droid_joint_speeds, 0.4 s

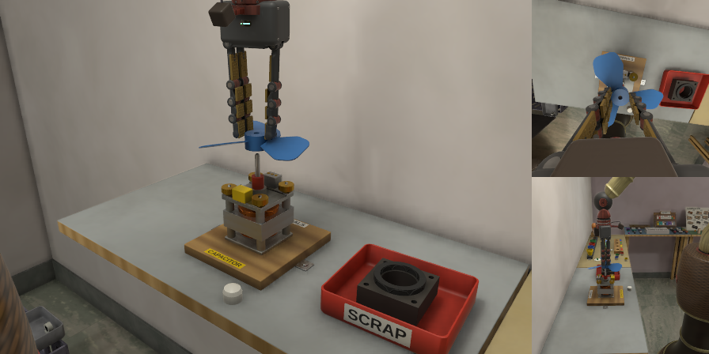R joints -17 15 34 88 0 43 -8, 578 165 219, 0 0 -100, 43 -90 0, 35. Torso joints 313. Camera 171 -415 422, 54 75 -38, 80 -59 -1

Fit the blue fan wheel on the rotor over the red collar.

[0.00, 0.01, 0.01, 0.00, 0.00, -0.02, 0.00, 0.80, 0.000]
